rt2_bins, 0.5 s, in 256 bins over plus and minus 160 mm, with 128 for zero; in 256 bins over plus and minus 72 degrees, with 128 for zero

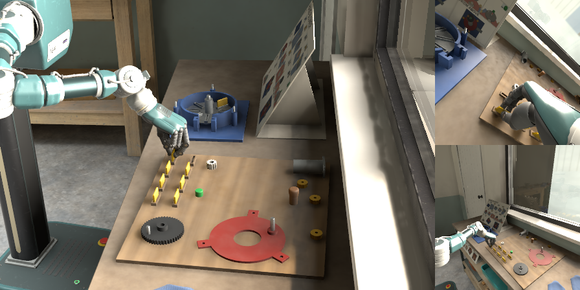R 533 -223 40, 0 0 -100, 99 11 0, 0, tips 15 39 124, 24 53 126, 6 54 125, -10 40 58, -21 41 52. Base. Camera 1097 -1705 906, -25 84 -47, 96 27 -3

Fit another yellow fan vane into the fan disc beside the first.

0 128 174 155 125 121 130 255 128 128 128 128 128 128 128 128 128 127 129 127 128 128 128 128 128 128
